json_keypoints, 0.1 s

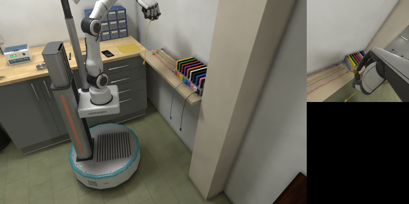R 498 231 1289, 15 10 -98, 76 -65 5, 2, tips 24 50 155, 26 81 157, 9 64 89, -15 61 79, -31 59 72. Base. Camera 232 -1282 1728, 14 78 -61, 98 -18 -1
{"arm": {"points": [480.9, 219.2, 1406.9, 490.2, 238.1, 1288.2, 506.5, 224.0, 1289.3], "thumb": [24.5, 49.8, 155.1], "index": [25.7, 81.0, 156.7], "middle": [9.1, 64.3, 88.8], "ring": [-14.7, 61.0, 79.1], "little": [-31.2, 59.2, 72.0]}, "base": [0.0, 0.0, 0.000]}

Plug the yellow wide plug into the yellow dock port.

{"arm": {"points": [487.0, 160.4, 1387.6, 498.7, 174.7, 1268.6, 511.2, 159.2, 1269.6], "thumb": [26.0, 61.3, 149.6], "index": [27.9, 70.7, 151.1], "middle": [9.2, 64.3, 88.7], "ring": [-14.7, 60.9, 79.0], "little": [-30.4, 59.2, 72.0]}, "base": [0.1, 0.1, 0.000]}
